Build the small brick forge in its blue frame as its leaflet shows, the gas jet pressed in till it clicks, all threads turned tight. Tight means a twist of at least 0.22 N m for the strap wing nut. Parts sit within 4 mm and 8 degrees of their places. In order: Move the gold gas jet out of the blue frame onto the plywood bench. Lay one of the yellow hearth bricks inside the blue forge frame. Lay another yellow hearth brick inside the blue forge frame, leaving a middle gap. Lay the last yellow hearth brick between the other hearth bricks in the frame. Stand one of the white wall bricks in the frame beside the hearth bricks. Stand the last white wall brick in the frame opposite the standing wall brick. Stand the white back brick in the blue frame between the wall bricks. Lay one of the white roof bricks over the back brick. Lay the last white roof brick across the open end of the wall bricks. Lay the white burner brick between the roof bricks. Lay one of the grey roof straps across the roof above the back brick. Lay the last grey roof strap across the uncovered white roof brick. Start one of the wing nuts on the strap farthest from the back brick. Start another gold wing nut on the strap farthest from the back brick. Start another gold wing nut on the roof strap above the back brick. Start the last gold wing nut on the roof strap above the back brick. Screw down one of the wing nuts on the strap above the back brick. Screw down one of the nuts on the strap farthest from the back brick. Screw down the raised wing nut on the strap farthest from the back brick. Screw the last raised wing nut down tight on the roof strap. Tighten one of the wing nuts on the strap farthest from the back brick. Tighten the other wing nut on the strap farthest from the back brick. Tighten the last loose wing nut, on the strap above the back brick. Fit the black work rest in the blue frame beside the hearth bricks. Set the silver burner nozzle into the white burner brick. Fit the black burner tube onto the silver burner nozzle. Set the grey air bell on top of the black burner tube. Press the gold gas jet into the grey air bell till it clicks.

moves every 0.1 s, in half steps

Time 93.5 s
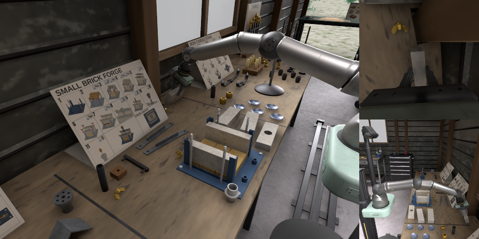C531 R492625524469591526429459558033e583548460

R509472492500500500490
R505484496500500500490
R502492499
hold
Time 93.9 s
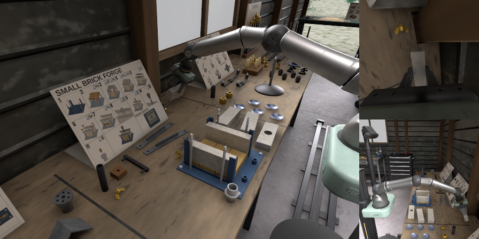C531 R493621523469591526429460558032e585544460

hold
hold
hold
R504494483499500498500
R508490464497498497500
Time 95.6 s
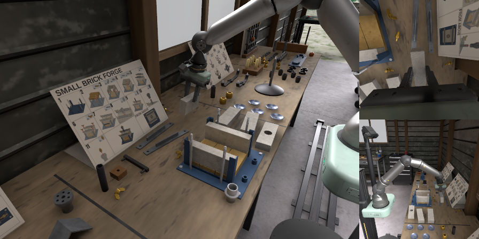C531 R509603459485598508420483557032e596505434

R524470400491498492500
R524470400492496491500
R524472400492496491500
R524474400491496492500
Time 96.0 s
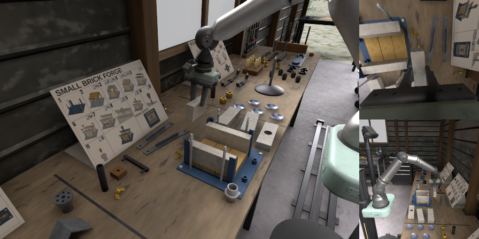C531 R514597436490600501418491557032e600498426

R524478405491496492500
R521482415492498491500
R516496439495498494500
R508510467
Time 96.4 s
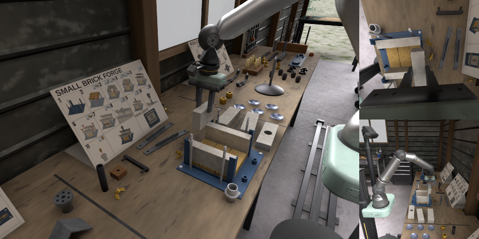C531 R519594417496600496416499555032e602495420

R502526487497500500500
R500538497
R500532500
R500518500
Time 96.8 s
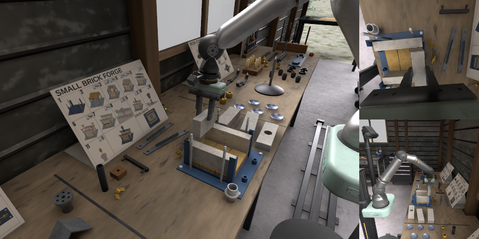C531 R519601416496600494416500555032e600497421

hold
hold
hold
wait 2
R499502498502500499500
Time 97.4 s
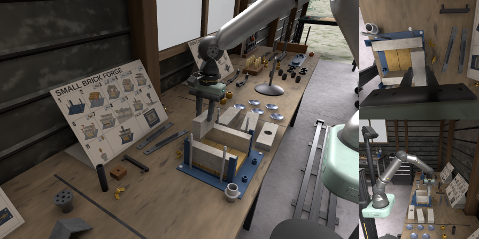C531 R519601416496600495416500555032e599497421

R500506497503500497500
R500506497503500497500
R500504500
R501502502
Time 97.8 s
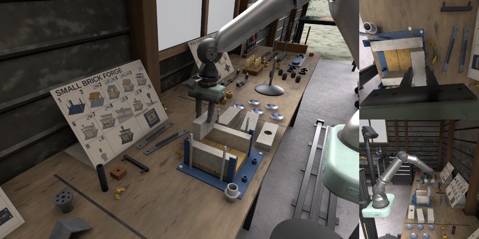C531 R519603416498600496417500555032e598498420

R503500503
R501500502503500497500
R499504498507500496500
R497508497507500496500
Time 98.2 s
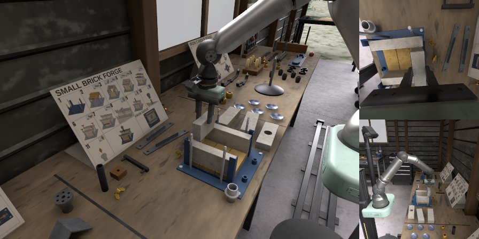C531 R519604416499600500417500555032e597498420

R497510497505500496500
R499520498
R500532500
R500544500
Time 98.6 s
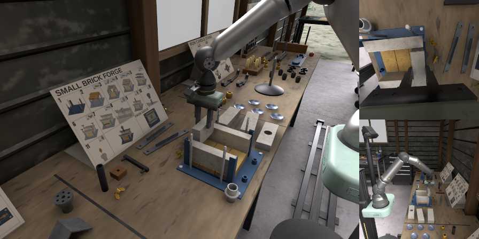C531 R519609416501600501417500555032e594500419

R499550498
R499542498
R500528500
R501518502
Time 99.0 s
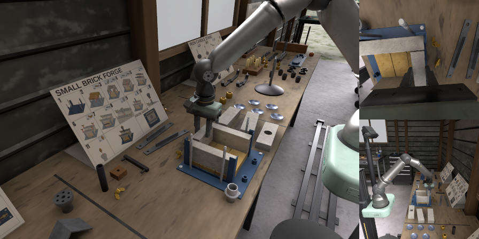C531 R518618416501600501417500555032e590504420

R500512500
hold
hold
hold
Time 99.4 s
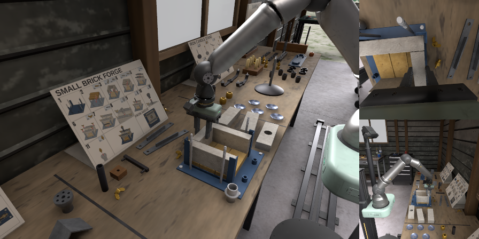C531 R518619416501600501417500555032e589505420

R501500502500500500510
hold
hold
hold
R500492500
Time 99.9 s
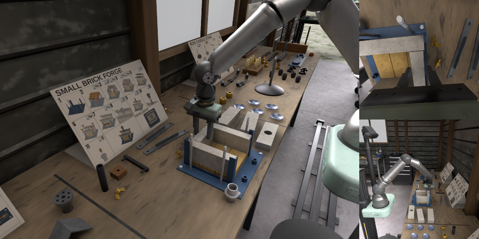C531 R519619416501600501417500555042e589505420

R500476500
R500464500
R500458500
R506466510500500500533
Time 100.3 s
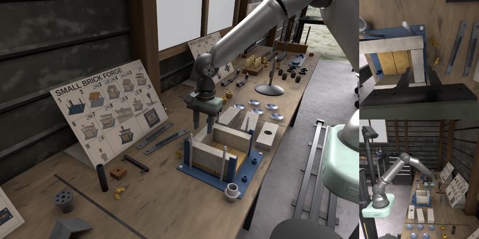C531 R519612416501600501417500555042e592502419

R518482530
R533496553
R546508574
R551514586
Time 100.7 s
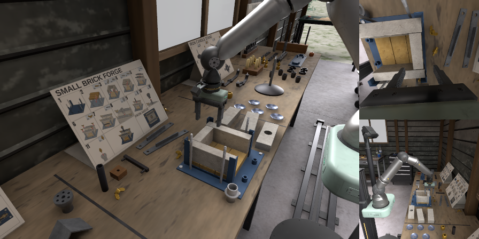C531 R525610427501600501417500555075e598499424

R553518589
R553518589
R552518587
R552520587
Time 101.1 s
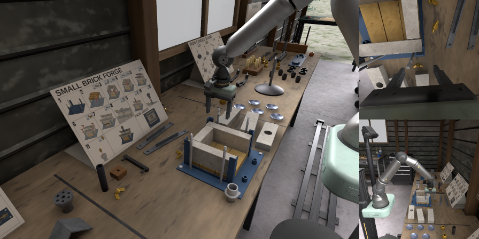C531 R537614447500600501417500555075e604497432

R552520587
R552518587
R552518587
R547516576
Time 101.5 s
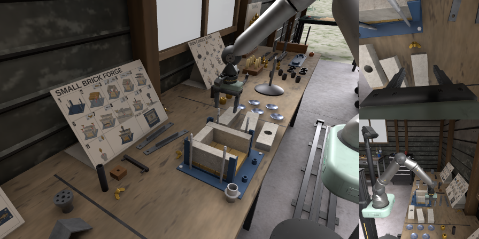C531 R549619466500600501416500555075e610498441

R536514556498500501500
R523510538
R513504524
R506500510502500499500
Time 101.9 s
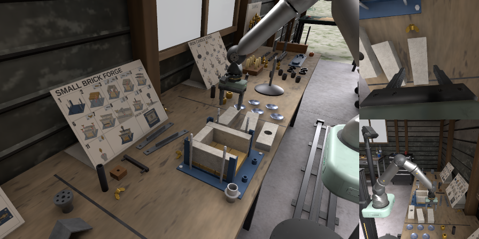C531 R554621475500600500416500555075e613500446

R503500503
hold
hold
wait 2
R500512500
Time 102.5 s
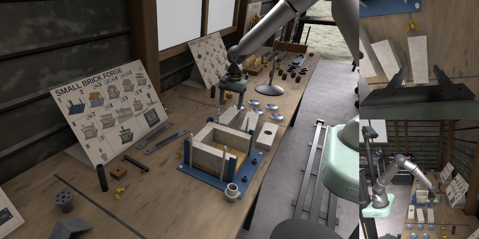C531 R555621476500600500416500555075e613500446

R500524500
R498540501
R500550500498500501500
R500544500
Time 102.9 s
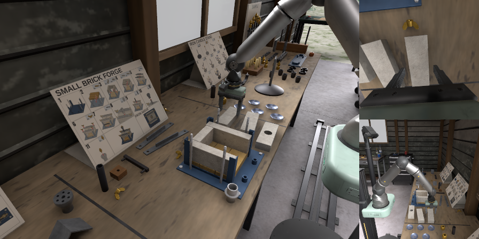C531 R555630476500600500416500555075e609504449

R500534500
R499522498
R500514500
hold
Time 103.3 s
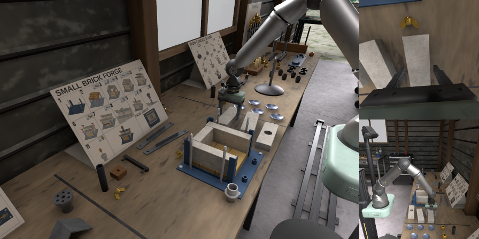C531 R555635476500600500416500555075e607507451

hold
R500500500500498500486
hold
R500500500500500500500
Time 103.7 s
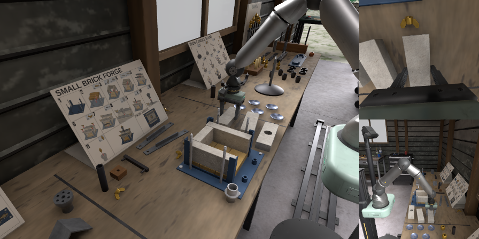C531 R555635476500600500416500554061e607507451

hold
hold
R500500500500500500460
R500500500500500500460
R500500500500500500490
R500500500500500500490
R500500500500500500490
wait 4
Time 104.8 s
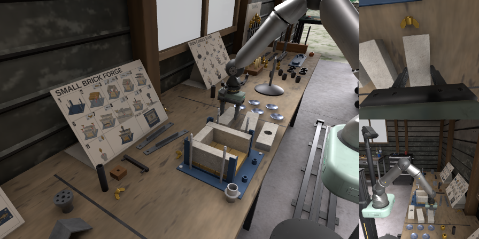C531 R555635476500600500416500554056e607507451

R500484500
R500464500
R500434500
R500408500
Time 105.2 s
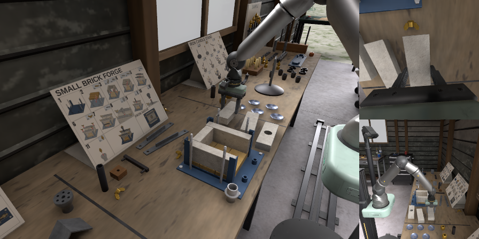C531 R555627476500600500416500554056e611502448

R500396500
R500394500
R497398497
R494406490
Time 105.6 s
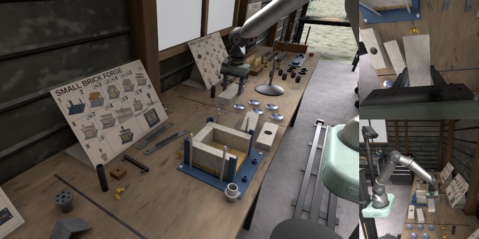C531 R555601475500600500416500554056e620493440

R481434466
R467464441
R456482422498500501500
R452490412
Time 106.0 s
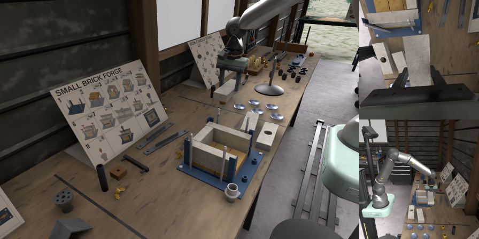C531 R547594461499600499416500555056e620490433

R451494407
R450494406498500501500
R450492406
R451492407497500500500
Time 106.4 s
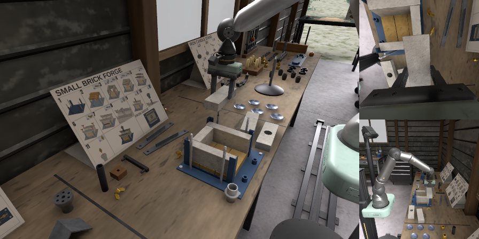C531 R536592440499600499416500555056e615490427

R450494409
R450494409498500501500
R451494410
R456502416498500501500
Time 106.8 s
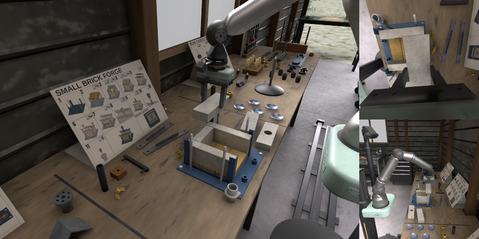C531 R525591420499600498416500555056e608492422

R467526441
R482548468498500501500
R494556490
R499550498
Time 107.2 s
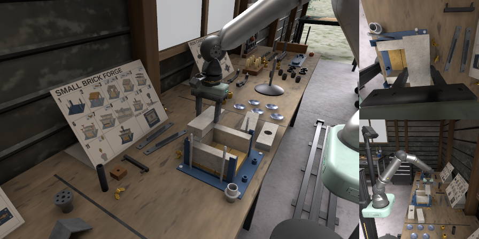C531 R521602414498600497416500555056e600496421

R500534500
R502518499
R500506500
hold
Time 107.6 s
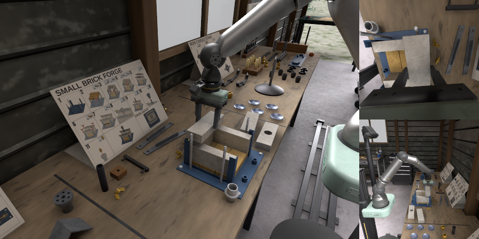C531 R521606414498600497416500555056e598498421

hold
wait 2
R501502502502500499500
R501506502504500499500
R501508502504500499500
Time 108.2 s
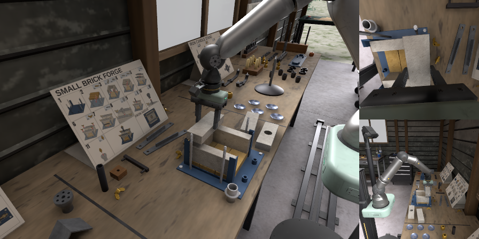C531 R521607414499600499416500555056e598498421

hold
R501502502
R503500503
R501502502502500499500
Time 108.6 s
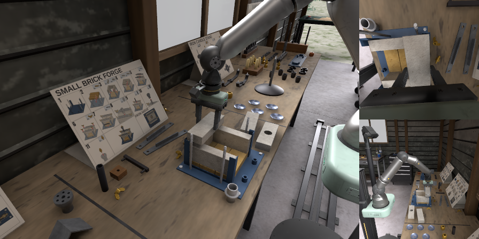C531 R522608414499600499416500555056e597498421

R500504500503500497500
R500506500505500496500
R500508500
R497508500
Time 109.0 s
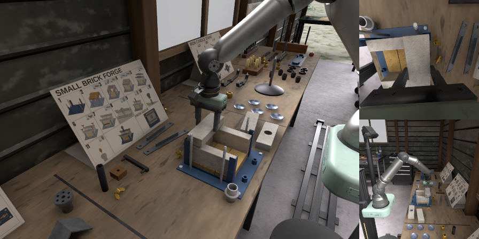C531 R522609414501600501416500555056e596499420

R496508501
R496506501
R498506501
hold
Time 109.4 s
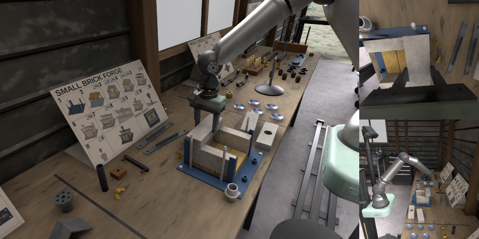C531 R521611415501600501416500555056e594500420

hold
hold
R500502500502500499510
hold
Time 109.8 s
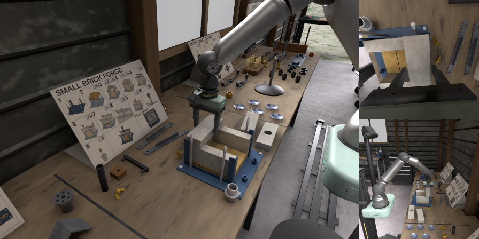C531 R521611415501600501416500555066e594500421

hold
hold
R500492500
R500476500
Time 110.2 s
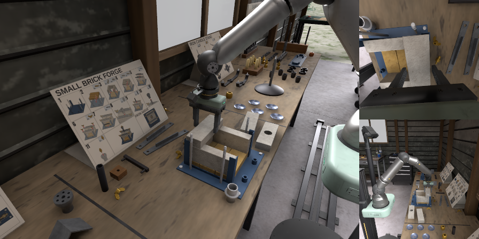C531 R521610415501600501416500555066e594500420

R500454500
R500430500
R509426508500498500509
R525446523
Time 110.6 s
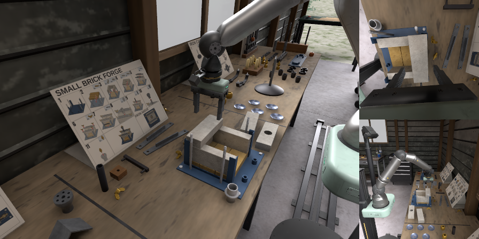C531 R522597415501600501416500554075e601495419

R544474541500498500500
R564498555500494500500
R575514565500494500500
R578524568500494500500
